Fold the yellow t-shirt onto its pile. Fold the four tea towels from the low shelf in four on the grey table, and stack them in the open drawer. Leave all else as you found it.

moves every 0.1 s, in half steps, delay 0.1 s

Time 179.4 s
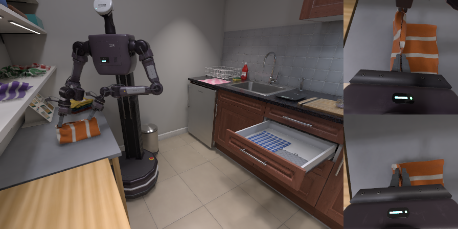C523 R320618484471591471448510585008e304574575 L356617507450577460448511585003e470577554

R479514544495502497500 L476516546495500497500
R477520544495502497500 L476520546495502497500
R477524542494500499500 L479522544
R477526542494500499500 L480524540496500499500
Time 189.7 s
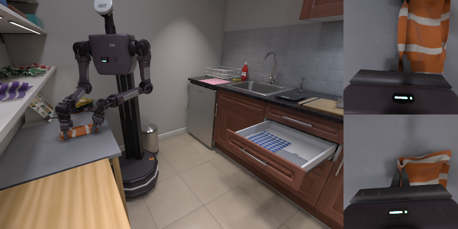C523 R318644492481598498451492587004e322579582 L354644512456588484450492586009e447580578

R500482502496502499500 L501476502497502497500
R504472499494502499500 L506466500495502497500
R507464498494500499500 L511462497491502496500
R509460498493502496500 L514460495491502496500
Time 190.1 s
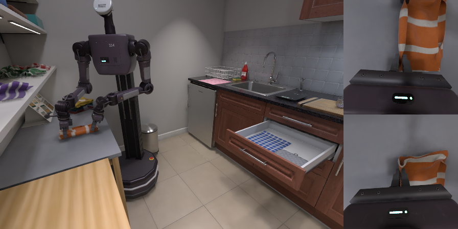C523 R318641492482598496451495587004e322579584 L354639512458589482451494587009e449580577

R513464497491504496500 L523462489489504495500
R518468494489506495500 L530464487487508495500
R527468490489506495500 L540468481487508495500
R532470487487508495500 L545472476487508493500
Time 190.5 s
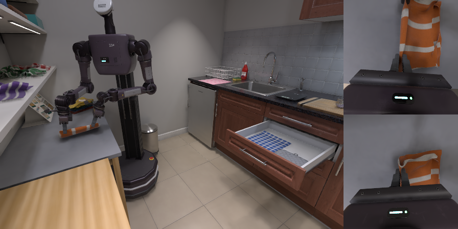C523 R321633491486598490453502588004e325579587 L359631510461589476455504589009e456580573

R537472485487508495500 L551476472487508493500
R539474483487508495500 L551478470487508493500
R540476479486508497500 L549480469487508495500
R538478479486510497500 L545482468487508495500
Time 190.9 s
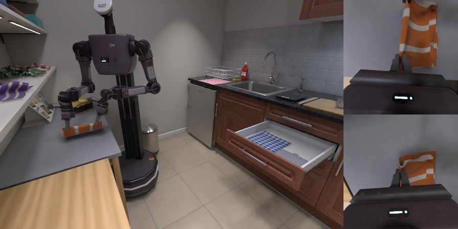C523 R329627488490598482459512590004e326580588 L369625503463588470461515591009e464579571

R535480478485510494500 L541482467487510495500
R531482477485512494500 L538484464487510495500
R531482475484512496500 L536484462487510495500
R532482471484512496500 L537484460486510497500
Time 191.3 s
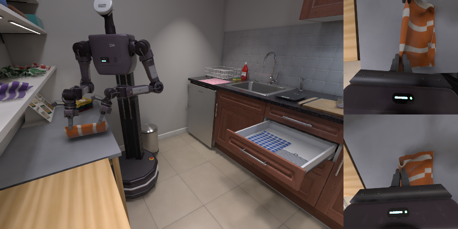C523 R337623483492596473467523591003e325580586 L377621496464586464468525591009e469578571

R530484470484512496500 L535486459486510497500
R530486470484512496500 L533488461487510495500
R525488475486510497500 L527490466488508497500
R520490478488508497500 L521492472490508498500
